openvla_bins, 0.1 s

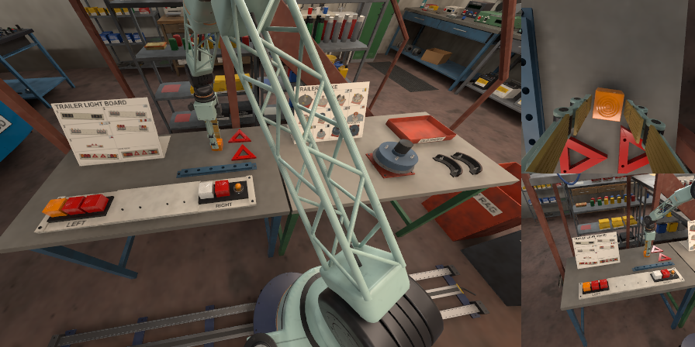R -245 -184 956, 0 63 77, 1 -77 63, 69. Base. Camera 675, 0 -64 -77

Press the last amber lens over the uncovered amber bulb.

128 129 129 129 128 128 67 128 128 128
